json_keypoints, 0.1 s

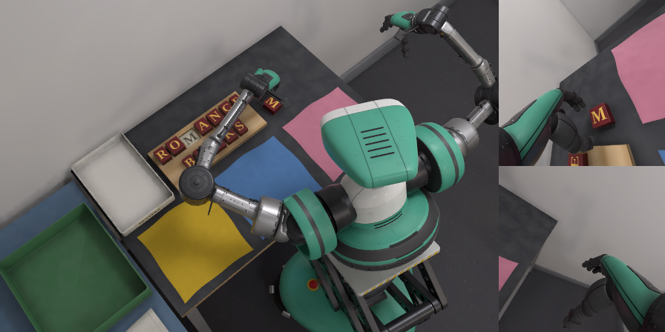R 495 -348 179, 0 0 -100, 100 0 0, 96, tips 15 -12 123, 21 106 124, 4 106 125, -13 107 122, -28 104 102. L 576 64 76, 14 9 -99, -51 86 0, 59, tips 15 -10 124, 24 -84 126, 7 -83 125, -10 -40 66, -21 -39 60. Base. Camera -265 517 1520, 40 -18 -90, -47 -88 -4
{"right": {"points": [495.3, -348.2, 299.5, 437.1, -348.2, 179.5, 553.1, -348.2, 179.4], "thumb": [14.9, -12.0, 123.1], "index": [21.1, 105.6, 124.2], "middle": [3.9, 106.3, 125.3], "ring": [-12.6, 106.7, 121.6], "little": [-28.2, 104.4, 102.2]}, "left": {"points": [558.5, 53.9, 194.0, 555.5, 98.3, 75.7, 596.1, 30.2, 75.7], "thumb": [14.9, -9.5, 124.3], "index": [24.0, -84.2, 125.6], "middle": [6.6, -83.4, 125.2], "ring": [-9.9, -40.0, 66.0], "little": [-21.2, -39.0, 59.6]}, "base": [0.0, 0.0, 0.000]}

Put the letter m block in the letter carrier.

{"right": {"points": [495.4, -348.2, 299.5, 437.3, -348.2, 179.6, 553.3, -348.2, 179.5]}, "left": {"points": [553.4, 43.3, 190.6, 556.2, 87.7, 72.3, 587.6, 14.8, 72.3], "thumb": [15.0, -9.2, 124.3], "index": [24.0, -84.4, 125.6], "middle": [6.6, -83.6, 125.2], "ring": [-10.0, -40.0, 65.9], "little": [-21.3, -39.4, 59.3]}, "base": [0.1, 0.0, 0.000]}
